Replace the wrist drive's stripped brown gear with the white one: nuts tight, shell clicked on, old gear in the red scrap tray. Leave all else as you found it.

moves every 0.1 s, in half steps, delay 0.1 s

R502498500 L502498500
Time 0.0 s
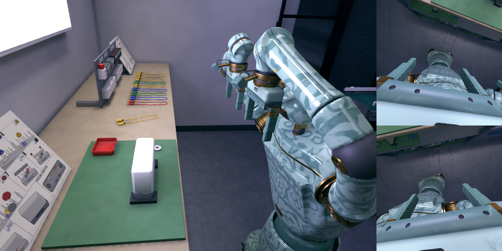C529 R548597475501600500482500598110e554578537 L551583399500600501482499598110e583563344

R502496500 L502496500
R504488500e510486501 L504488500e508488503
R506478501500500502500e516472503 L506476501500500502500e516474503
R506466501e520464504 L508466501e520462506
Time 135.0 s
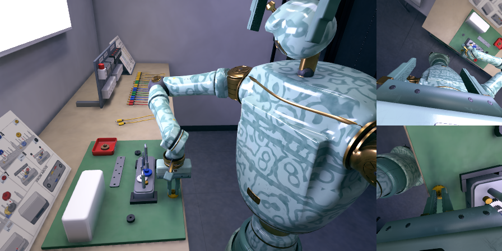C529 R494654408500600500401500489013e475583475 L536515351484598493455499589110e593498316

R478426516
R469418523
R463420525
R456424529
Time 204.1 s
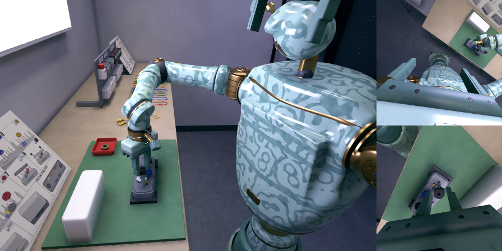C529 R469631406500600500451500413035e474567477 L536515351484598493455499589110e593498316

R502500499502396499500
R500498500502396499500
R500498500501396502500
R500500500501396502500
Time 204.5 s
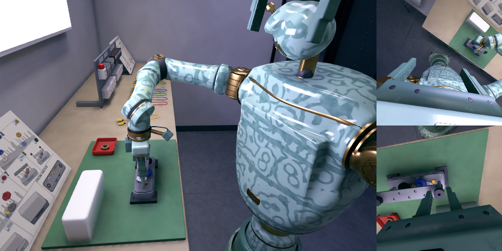C529 R469631406501600500529500404035e474563477 L536515351484598493455499589110e593498316

R500498500500396500500
R502498499500398500500
R500498500500396500500
R501500502500396500500
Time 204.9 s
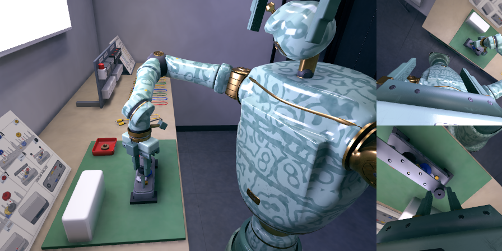C529 R469631406500600500589500454035e474560476 L536515351484598493455499589110e593498316

R500500500501396502500e501480496
R502498499501396502500
R502498499502396501500
R500498500502396499500
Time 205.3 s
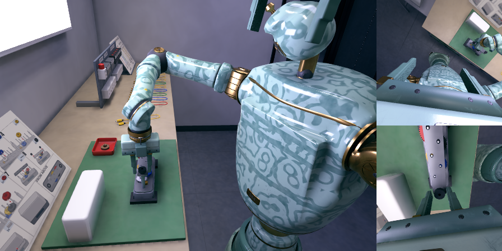C529 R469631406500600499595500532035e475557475 L536515351484598493455499589110e593498316

R501500502500396500500
R500500500500396500500
R502498499502394499500
R502498499502396501500
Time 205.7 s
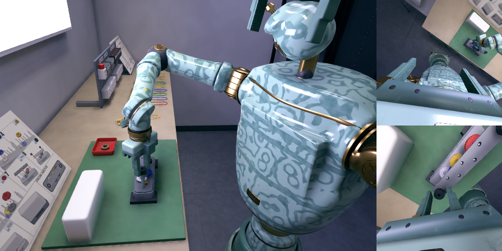C529 R469631406500600500543500591035e475554475 L536515351484598493455499589110e593498316

R500500500501396502500
R500498500500394500500
R501498502502402499500
R500498500500442500500
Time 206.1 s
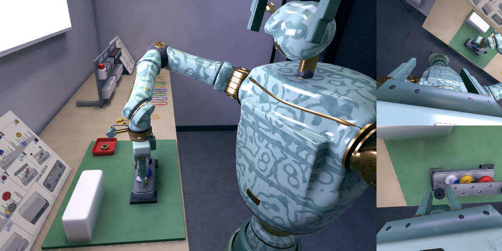C529 R469631406500600500463501593035e475552474 L536515351484598493455499589110e593498316

R502500499500482500500
hold
R501500502500500500481
hold
